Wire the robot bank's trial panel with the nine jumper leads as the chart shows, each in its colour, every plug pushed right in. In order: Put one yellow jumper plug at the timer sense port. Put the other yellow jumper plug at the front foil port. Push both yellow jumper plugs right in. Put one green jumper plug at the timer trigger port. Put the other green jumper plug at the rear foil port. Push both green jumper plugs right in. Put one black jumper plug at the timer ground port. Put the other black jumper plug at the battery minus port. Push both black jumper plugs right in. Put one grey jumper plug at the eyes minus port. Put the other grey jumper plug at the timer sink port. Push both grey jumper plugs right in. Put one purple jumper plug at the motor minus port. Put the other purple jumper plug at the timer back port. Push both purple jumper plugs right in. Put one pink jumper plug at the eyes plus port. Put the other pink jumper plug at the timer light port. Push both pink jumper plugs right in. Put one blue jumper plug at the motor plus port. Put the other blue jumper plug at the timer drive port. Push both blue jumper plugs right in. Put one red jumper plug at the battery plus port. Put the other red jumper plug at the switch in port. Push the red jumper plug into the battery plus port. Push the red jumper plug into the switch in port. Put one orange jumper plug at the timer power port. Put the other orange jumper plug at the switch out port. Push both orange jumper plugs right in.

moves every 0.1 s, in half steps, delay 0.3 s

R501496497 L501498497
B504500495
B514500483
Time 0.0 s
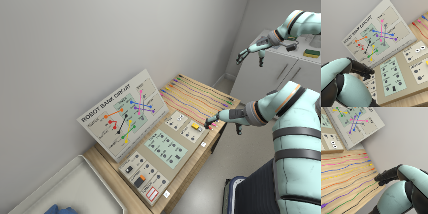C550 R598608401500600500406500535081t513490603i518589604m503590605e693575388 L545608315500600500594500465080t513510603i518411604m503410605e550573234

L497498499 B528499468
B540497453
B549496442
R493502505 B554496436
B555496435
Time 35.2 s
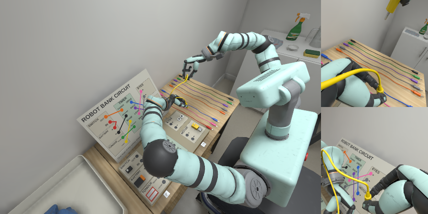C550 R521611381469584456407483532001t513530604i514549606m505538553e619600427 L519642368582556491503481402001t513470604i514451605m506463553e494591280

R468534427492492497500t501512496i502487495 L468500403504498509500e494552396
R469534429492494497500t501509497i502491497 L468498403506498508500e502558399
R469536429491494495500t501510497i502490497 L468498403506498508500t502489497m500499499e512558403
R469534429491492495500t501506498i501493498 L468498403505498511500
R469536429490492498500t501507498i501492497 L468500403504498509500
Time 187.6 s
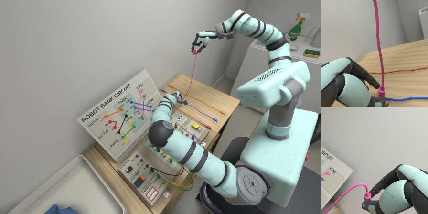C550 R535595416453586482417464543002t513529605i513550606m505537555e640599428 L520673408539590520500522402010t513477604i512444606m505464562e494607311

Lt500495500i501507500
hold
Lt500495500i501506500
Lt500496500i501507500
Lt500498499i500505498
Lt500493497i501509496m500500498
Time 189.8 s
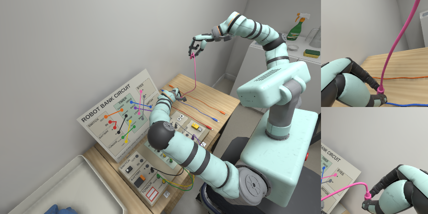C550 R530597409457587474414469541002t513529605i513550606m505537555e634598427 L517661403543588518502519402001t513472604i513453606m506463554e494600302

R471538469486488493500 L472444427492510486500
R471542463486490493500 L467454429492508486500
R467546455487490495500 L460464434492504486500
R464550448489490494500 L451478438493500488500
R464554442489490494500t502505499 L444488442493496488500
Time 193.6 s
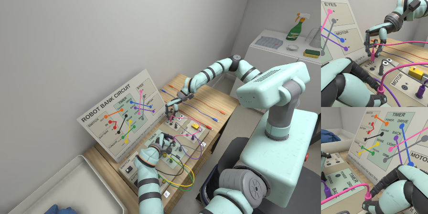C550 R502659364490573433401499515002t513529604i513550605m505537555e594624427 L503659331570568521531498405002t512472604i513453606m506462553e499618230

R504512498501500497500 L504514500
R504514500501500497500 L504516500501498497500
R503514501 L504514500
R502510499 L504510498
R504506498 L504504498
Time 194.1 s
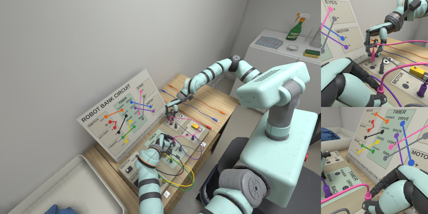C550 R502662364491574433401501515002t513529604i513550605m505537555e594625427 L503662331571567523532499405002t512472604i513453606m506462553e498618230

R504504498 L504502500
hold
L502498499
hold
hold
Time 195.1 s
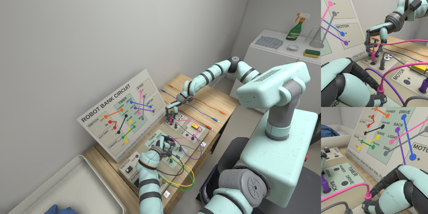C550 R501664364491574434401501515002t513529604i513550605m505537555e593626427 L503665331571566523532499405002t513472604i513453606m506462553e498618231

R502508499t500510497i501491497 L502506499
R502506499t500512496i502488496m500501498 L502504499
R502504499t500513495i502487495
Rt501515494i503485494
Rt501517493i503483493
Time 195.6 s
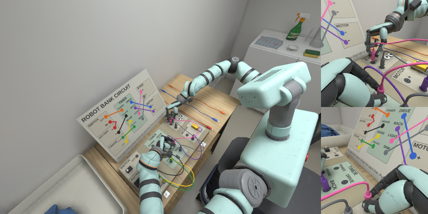C550 R502666365491574434401501515000t514531604i513550605m505537554e593627427 L503666331571567524532499405001t513471604i513453605m506462553e498617231

Rt501519492i503481492
R502500499499500503500
R502498499
R502496499500500500500
R501494497t500511496i497488495
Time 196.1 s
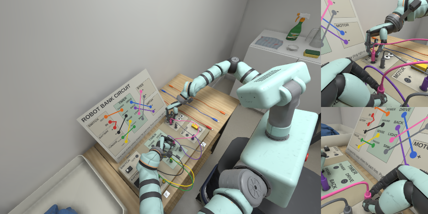C550 R502666365490574433401500515000t514531604i518549606m505538553e593627427 L503666331571567524532499405001t513471604i513453605m506462553e498618231

Rt501502499i499498499
Rt501499500i500501500
Rt501498500i501501500
Ri501501500
Rt500498500i500502500
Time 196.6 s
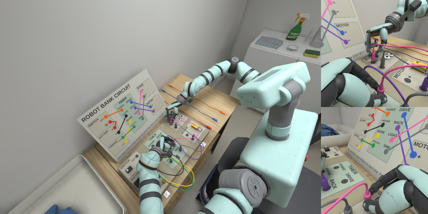C550 R502666364491574433401501515001t513531604i518551606m505538553e593627427 L503666331571567524532499405001t513471604i513453605m506462553e498618231

Rt500496500i500503500m500500501
hold
Ri498501499m500499503
Ri497501500m500499505
Rt499499501i496501500m500499506
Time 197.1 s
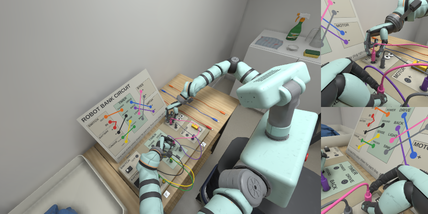C550 R501666364490574433401500515008t513526604i519554606m505538554e593627427 L503666331571567524532499405001t513471604i513453605m506462553e498618231

Rm500500505
Ri498500500m500500504
Rt500499500i498500500
hold
Lt501477490i504524488
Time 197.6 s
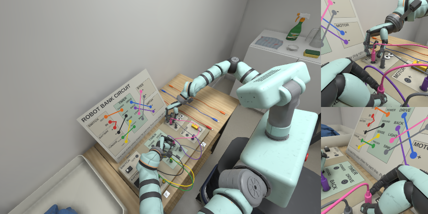C550 R501666364490574433401500515009t513524605i514555606m505537562e593627427 L503666331571567524532499405001t513471604i513453605m506462553e498618231

R504494498498500501500 Lt501476489i505524487
R503492497t500505500i500494500
Ri501494500
Rt500505500i501493500
R502498499t500505500i501493500
Rt500503499i500495499
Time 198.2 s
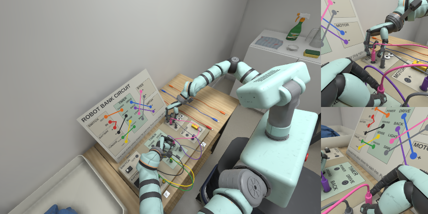C550 R502665364490573433401500515009t513524605i513554606m506537562e593627427 L503666331571567524532499405001t513471604i514453605m506462553e498618231

Rt501513495i502487494m500500498
Rt502521491i504478489m500500497
Rt503526488i505476486
R503498501500494500500m500500497 L503498501498506501500
R500500500500480500500t503524490i504476488 L503498503498522501500
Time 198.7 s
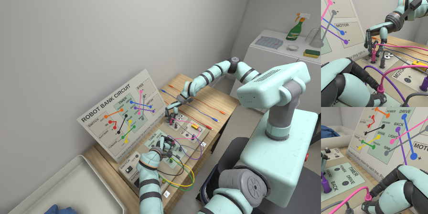C550 R501665364490573433401500515001t512528604i513548606m506537561e593627427 L503666331571567524532499405001t512471604i514453605m506462553e498618231

R500504500498478501500t502516494i502483493m500500497 L502500504501534502500e471486548
R503506501498504501500t502512496i502487495 L502502505500538500500
R504506500500530500500t501515495i500484493m500500497 L502504505500538500500t504475489i505525487
R505504498502538499500t501518493i498481491 L503506503500540500500
R508506499502538499500t501520492i501478490m500500498 L503506503500528500500
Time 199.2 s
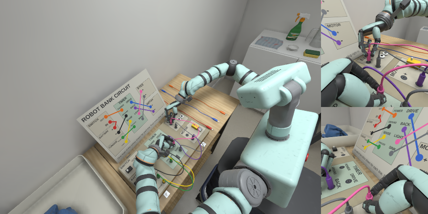C550 R501666364497573432400500505000t514530604i519547606m506537557e592631427 L503666331573567510515499401001t512471604i514453605m506462553e493615239

R508506499500538500500t502522490i503476488m500501498 L503506501500498500500
R505506498500526500500t502525489i504474487 L502506499498474501500
R502506499500498500500 L503506497498464501500
R500506500500472500500t503524489 L502506495500460500500
R498506501500462500500 L502506495500460500500
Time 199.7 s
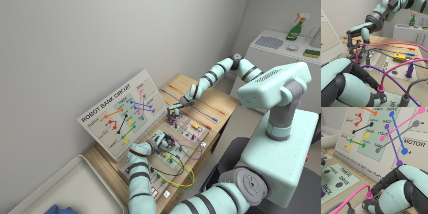C550 R502666364475573437407500537000t514530604i514548606m506538553e594622426 L503667331574567499499500400000t513471604i514453605m505463552e491614242

R496506502500462500500 L503504497500474500500
R496506502502462499500 L503502501500504500500
R500504500500474500500 L502502505498528501500
R504506500500504500500 L502502505498538501500
R506506499500528500500 L503500503500540500500
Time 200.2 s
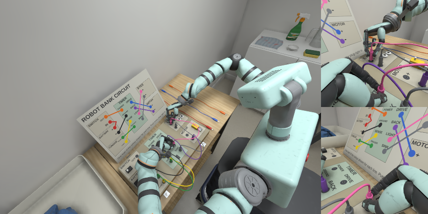C550 R501667364492573433401500512000t515530604i514548606m506538553e592626426 L503668331571567520527500404001t513471604i514453605m506462553e496617234

R508506499500536500500e503424481 L504500505500540500500
R510506498501538497500e499448483 L504502505498528501500
R510506498501538497500t500524489e501490497 L503502503498498501500
R508504499500526500500 L504502500498474501500
R504504498500496500500 L505502496500464500500
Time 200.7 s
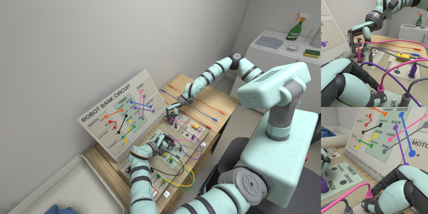C550 R501667364485573434402499522000t515530604i514548606m506538553e593617424 L503668331574567498497500400000t513470604i514452606m506463551e490614244

R502504499499472498500 L503502497500464500500
R498504501500466500500e490482487 L503502497499464498500
R497502503501470502500 L503502497500468500500
R501502502500482500500 L504502498500482500500
hold
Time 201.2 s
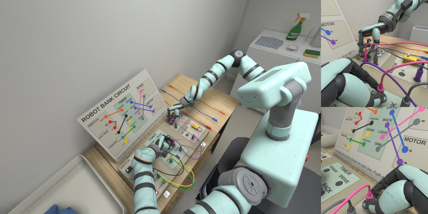C550 R502667364483573434403500526000t513531604i514548606m506538553e592612422 L503668331573567515521499402000t513470604i514452606m506462552e495617234

R503502501500498500500 L503502501498498501500
hold
hold
Rt501517493i503481491 Lt502483494i503519492
Rt500505498i501494498 Lt501495498i501506498
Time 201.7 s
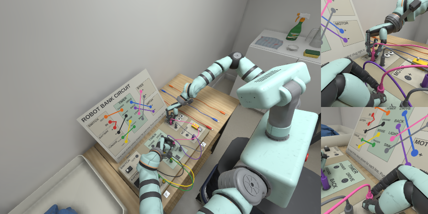C550 R501667364490573433401500515000t514530604i514548606m506538553e592618424 L503668331571567523532499405000t513470604i514453606m506462553e497618231

Rt500499500i499501500 Lt500501500i500499500
Rt500499500i499501500 Li499499500
Rt499499500i499502500 Lt499501500i499498500
Rt500498500i500502500 Lt500502500i500498500
Rt499494500i499507500m500500502 Lt500506500i500493499m500500502
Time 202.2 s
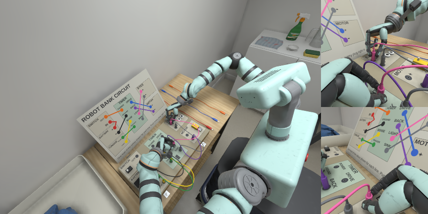C550 R501668364490573433401500515003t514528604i514550606m506538553e592618424 L503668331570567523532499405003t513472604i514451606m506462553e497618231

Rt499493500i499506499m500499503 Lt500507500m500502503
Rt499496500m500499506 Lt500504500m500501503
Rt500499500m500500504 Lt500500501i499496500m500501506
Rt500501500m500501503 Lt500499500
Ri500499500m500500502 L503496501m500500505
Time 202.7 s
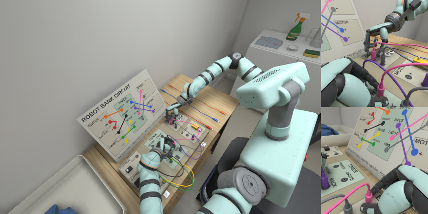C550 R501668364490573433401500515011t513523604i513555606m506538555e592618424 L503669331570567523532499405010t513478604i514447605m506463555e497618231

R503496501i500499500 L500494500t500499500i499497501m500500502
R503488503m500500502 L497488499m500500502
R506480508 L493480499m500499501
R507470516 L488470497i499499500
R507460525503498501500m499500501 L479460496
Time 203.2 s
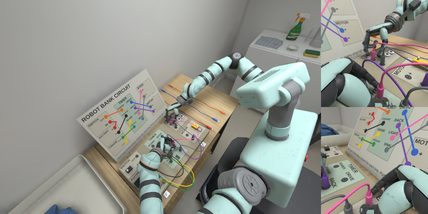C550 R501667364490573433401500515012t513522604i513556605m506537560e593618424 L503668331570567523532499405011t513478604i513443605m506464561e498618231

R510446537508496503500 L471448504500504500500i500501500
R510438548513494505500 L468438516500506500500
R512434558518490507500m500499501 L467432530500510500500i501502500
R512434562524486509500 L468432542500512500500
R513442560526484510500 L476440550498512501500e472462571
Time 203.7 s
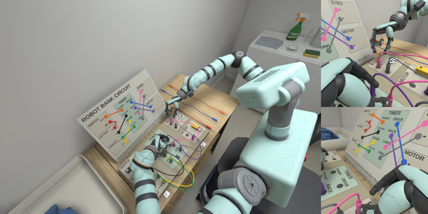C550 R502659370490575435401498513012t513522604i513556605m505537561e597617426 L497659331571567522531499405012t513477605i512442606m506463562e498618231

R512452553528484510500 L484452553498510501500
R510466544529482511500 L496464556500510500500
R510480533529480511500 L507480560500510500500
R508492527529482511500 L515492563498510501500
R509498525529482511500e501504502 L519496564498508501500
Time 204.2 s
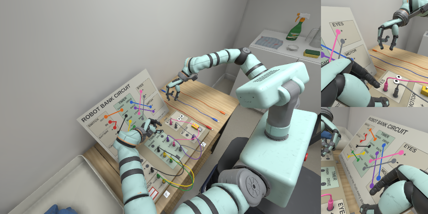C550 R505643387490587452401489499011t513523604i513556605m505536562e603615429 L489643342572568514521498402011t513477605i513444606m506463562e491609246

R508498523529480511500e503502501 L520496561500508500500
R508498523527478512500 L521498558500508500500
R510500522527480512500 L521498552498506501500
R510500522527480512500 L522500545498504501500
R508498523528480514500 L525500537500504500500
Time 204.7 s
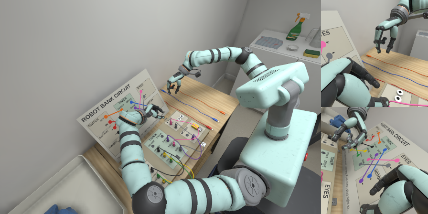C550 R507641396486597478405481474011t513522604i513556605m505536562e605615430 L492641361574567505510496401011t513477605i513444606m506463562e487605268

R509500525528480514500 L525502528500502500500
R510500524528480514500 L525502526498502501500
R510500522528482514500 L526500526
R508500523528482514500 L526500526500502500500
R507506525528482514500 L526504524
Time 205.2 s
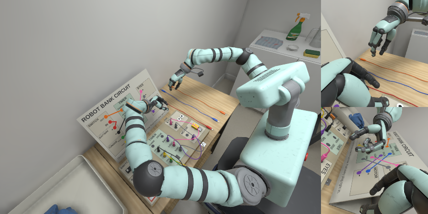C550 R508642403477597498414479453011t513522604i513556605m505536562e607618431 L497642371574568501506495400011t513477605i513444606m506463562e487604277

R500514530528484514500 L527508523498498501500
R493526538530486513500 L532512523498496501500
R481540546530490513500e493526503 L539520520498492501500
R471552550530494513500e490532502 L543526518497488499500
R469558553532498514500 L543528518497486499500e508490518
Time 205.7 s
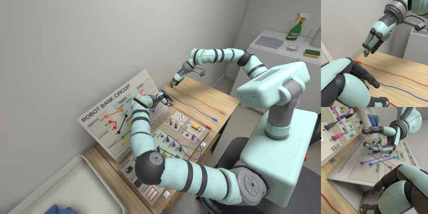C550 R508645413461590521428484433011t513522604i513556605m505536562e611623434 L505644379574568499505493400011t513477605i513444606m506463562e487603285

R468562556531500515500 L543530518498486501500e513484525
R470562550528498514500 L539534515498488501500e511488526
R475558542523498512500 L532538512500490500500e508496527
R480548529516500506500 L520538506500494500500e506498524
R486540517509502505500 L513538501500496500500
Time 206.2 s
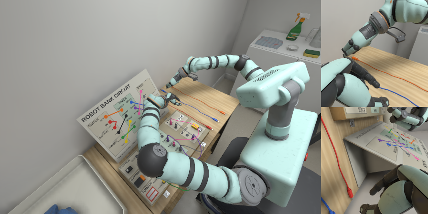C550 R499661428449575542432496426011t513523604i513556605m505536562e608634434 L516652385573568506516491402011t513477605i513444606m506463562e490600289

R492526508 L505526498
R497514503 L501516497
R499504498 L503506497
hold
hold
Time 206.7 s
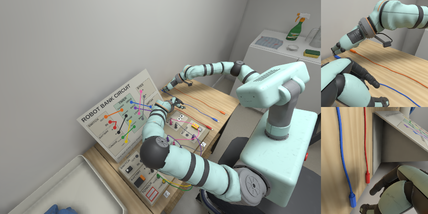C550 R495672435446568549433500426011t513523604i513556605m505536562e606640434 L520662387573567509521490403011t513477605i513444606m506463562e490601292

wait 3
L499498498
R501496497
hold
hold
R501498497
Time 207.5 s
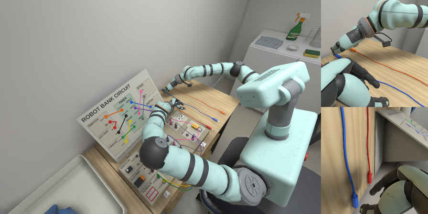C550 R495672435446568549433500426011t513523604i513556605m505536562e606640434 L520663386573567509521490403011t513477605i513444606m506463562e490602292

R498502501
R495508504500498500500
R494514507
R492518508502498499500
R495518504
R500516500
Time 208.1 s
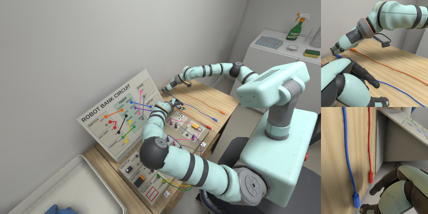C550 R494674436445568549433500426011t513523604i513556605m505536562e605641433 L520663386573567509521490403011t513477605i513444606m506463562e490602292

R501510497
R501504497
hold
R504498498
Rt500502500i500498500
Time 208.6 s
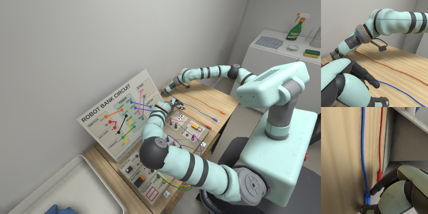C550 R492679437445568549434500425011t513523604i513556605m505536562e603644433 L520663386573567509521490403011t513477605i513444606m506463562e490602292

Rt500504500i500496500
R501498497t500504500i500496500
Rt500504500i500495500
Rt500504500i500495500
Rt500504500i501494500
Rt500504500i501493500
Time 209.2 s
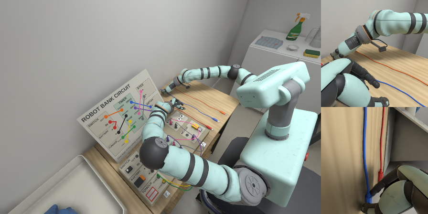C550 R492679437445568549434500425006t512526604i513553605m505536562e603645433 L520663386573567509521490403011t513477605i513444606m506463562e490602292

Rt501500500i501495500
Rt501504498i501493497
Rt501509497i502489496m500500498
Rt501513495i502487494m500500497
Ri502488495
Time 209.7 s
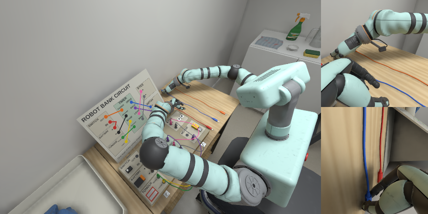C550 R492679437445568549434500425002t513528605i513549606m505536562e603645433 L520663386573567509521490403011t513477605i513444606m506463562e490602292

Rt501513496i502488495m500500497
Rt501512496
Rm500500497
R504498498
R504492498
R505482498498500501500i502487495m500500498
R509462496492504501500t501510497i502489496m500500498
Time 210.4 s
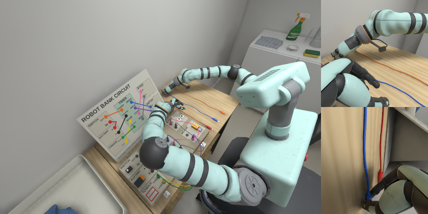C550 R492679437445568549434500425000t512530604i513549605m505537558e603645433 L520663386573567509521490403011t513477605i513444606m506463562e490602292

R515442494487510501500t501506499i501493498m500500498
R520424496481514502500t501505499i501494498m500501498
R523416497475518502500m500501500
R523412499470520502500t501507498i501493498
R523410499469522503500e512454501
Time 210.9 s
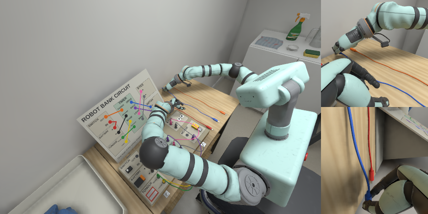C550 R494670437447571546430495429001t512529604i513549605m505537555e606639434 L520663386573567509521490403011t513477605i513444606m506463562e490602292

R523410499470522502500t501506498i501494498e517450499
R525412498470522502500t501507498
R527414497470522502500t501506498
R526418495470520502500
R527420492470520502500
